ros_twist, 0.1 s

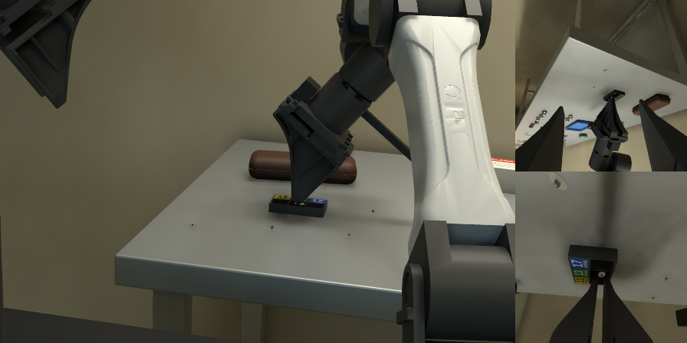R 537 -113 24, 0 63 -78, -100 0 0, 6. L 346 129 165, 34 -51 -79, 80 59 -4, 75. Camera -463 -259 332, 94 19 -27, 21 -98 5

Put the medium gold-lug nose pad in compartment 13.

right_twist: {linear: {x: 0.004, y: 0.001, z: -0.006}, angular: {x: 0.01, y: -0.03, z: 0.00}}
right_gripper: {position: 0.006}
left_twist: {linear: {x: 0.000, y: 0.000, z: 0.000}, angular: {x: 0.00, y: 0.00, z: 0.00}}
left_gripper: {position: 0.075}
